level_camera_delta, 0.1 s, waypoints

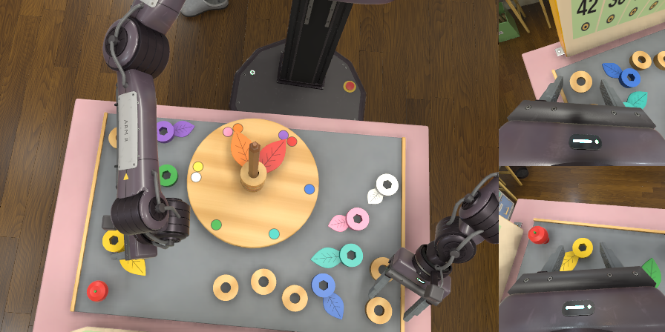R -278 969 81, -67 74 -8, -12 0 99, 68. L 295 972 -54, -37 73 -57, -84 0 54, 72. Base. Camera 1044, 0 97 24, 100 0 0

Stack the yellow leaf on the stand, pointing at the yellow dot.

R492516499500499500500 L500500500 B500500500
